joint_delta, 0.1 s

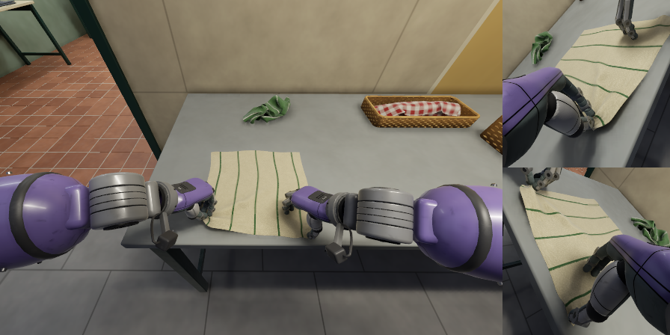R joints 85 63 -85 137 31 -56 51, 394 -118 15, 2 2 -100, 83 56 3, 63, tips 15 6 124, 21 84 126, 4 85 125, -12 83 121. L joints 85 62 -81 136 36 -58 47, 404 115 31, 2 -1 -100, -82 57 -2, 0, tips 16 -44 122, 22 -57 126, 4 -54 124, -12 -51 122. Torso joints 385. Base. Head 0 49. Camera 178 0 462, 66 0 -75, 0 -100 0

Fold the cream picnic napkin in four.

R488502498495477514507490t500503500i500501500m500500501r500502500 L501499500498502500499500t501489496i499510496m500502499r500500500 B500500500
